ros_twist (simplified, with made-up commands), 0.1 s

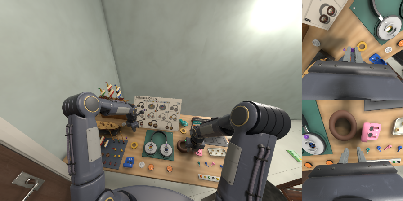R 421 -225 89, 0 0 -100, 0 -100 0, 26. L 512 203 128, 0 0 -100, -79 -61 0, 11. Base. Camera 59 11 808, 77 9 -63, 12 -99 0

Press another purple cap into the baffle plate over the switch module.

right_twist: {linear: {x: -0.076, y: -0.270, z: -0.002}, angular: {x: 0.00, y: 0.00, z: 0.00}}
right_gripper: {position: 0.026}
left_twist: {linear: {x: -0.075, y: -0.245, z: -0.066}, angular: {x: 0.04, y: 0.00, z: 1.71}}
left_gripper: {position: 0.000}
cmd_vel: {linear: {x: 0.000, y: 0.000}, angular: {z: 0.00}}
